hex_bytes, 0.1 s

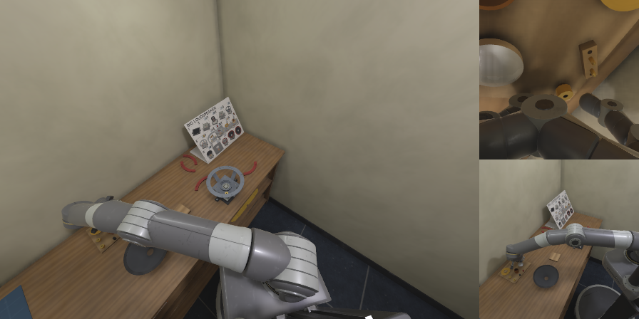R -644 829 383, -16 85 50, -94 -29 20, 21, tips 0 -12 166, 30 -52 58, 0 33 178, -30 -53 56. Base. Camera 865, 0 75 66, 100 0 0

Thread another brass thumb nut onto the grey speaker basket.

8137F9822800800800DC3800800800800800800800800800800800800800800800
